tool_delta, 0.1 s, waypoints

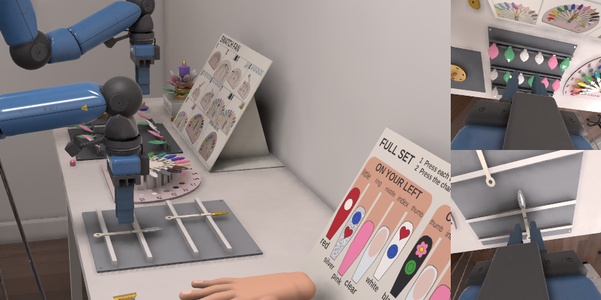R -180 543 1295, 0 100 1, 27 1 -96, 20. L -215 460 1962, 1 100 0, 27 0 -96, 31. Base. Camera 594, 0 31 95, 100 -1 0

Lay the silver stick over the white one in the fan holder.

R500500500499500500500 L501500499 B500500500
